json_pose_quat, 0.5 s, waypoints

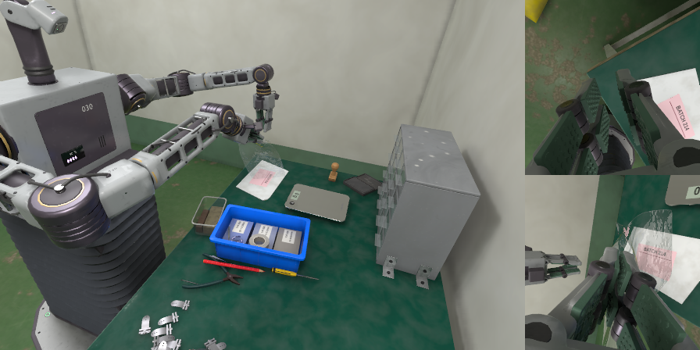R 522 306 254, 17 81 -56, -11 -54 -83, 1. L 438 640 153, 8 -2 -100, 98 -20 8, 20. Camera 843 -539 667, -27 80 -53, 94 35 5
{"right": {"position": [0.522, 0.306, 0.254], "rotation": [0.469, -0.878, 0.089, -0.047], "gripper": 0.001}, "left": {"position": [0.438, 0.640, 0.153], "rotation": [0.034, 0.775, 0.631, 0.024], "gripper": 0.020}}

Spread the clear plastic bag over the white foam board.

{"right": {"position": [0.517, 0.417, 0.210], "rotation": [0.484, -0.874, 0.022, -0.013], "gripper": 0.000}, "left": {"position": [0.438, 0.641, 0.153]}}
